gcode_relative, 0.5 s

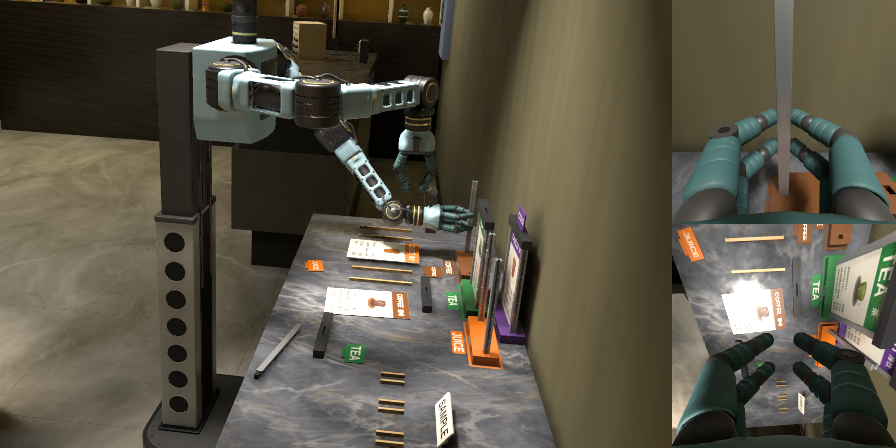R 505 -163 319, 4 0 -100, 100 -2 4, 20, tips 18 -18 131, 19 18 131, -19 18 131, -19 -18 131. L 675 188 123, 100 2 0, 2 -100 -1, 6, tips 19 11 129, 19 -11 130, -19 -11 130, -19 11 130. Base. Camera 486 -1777 782, -10 94 -34, 99 12 5

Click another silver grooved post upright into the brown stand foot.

T1 G91 G1 X0.7 Y0.5 Z-0.2 A0.0 B0.0 C0.0 S19.6
T2 G91 G1 X0.9 Y0.7 Z5.6 A0.0 B0.0 C0.0 S0.0
